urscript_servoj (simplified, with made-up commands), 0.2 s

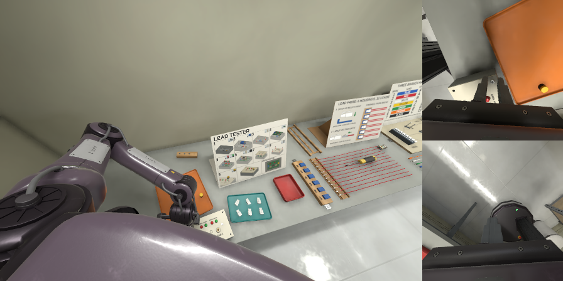R joints 66 131 -109 133 -51 -12 2, 129 -449 156, 1 1 -100, -99 12 -1, 0. L joints 61 45 -115 128 -62 -44 94, 196 146 62, 0 0 -100, 95 30 0, 19. Torso joints 829. Base. Head 20 50. Camera 124 25 755, 60 22 -77, 34 -94 0
right: servoj([1.1539, 2.2851, -1.9073, 2.3241, -0.8832, -0.2067, 0.0360])
right: rq_move(255)
left: servoj([1.0573, 0.7859, -2.0147, 2.2341, -1.0881, -0.7723, 1.6356])
left: rq_move(211)
set_torso([0.829])
set_base([0.000, 0.000, 0.0000])
set_head([0.3515, 0.8788])

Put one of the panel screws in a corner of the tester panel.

left: servoj([1.0577, 0.7846, -2.0138, 2.2364, -1.0919, -0.7730, 1.6404])
left: rq_move(202)
set_base([0.000, 0.000, -0.0001])
